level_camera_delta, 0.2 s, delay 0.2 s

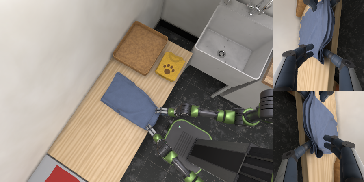R 158 1338 158, -88 46 9, -43 -87 25, 27, tips 0 -22 145, 12 22 146, -12 21 146. L 93 1337 47, -50 47 73, 44 86 -25, 25, tips 0 21 145, 12 -21 146, -12 -21 146. Base. Camera 1373, 0 97 24, 100 0 0

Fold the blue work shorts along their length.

R498504500500500500488t500505500i500493500m500493500 L499503502501500501486t500492500i500508500m500508500
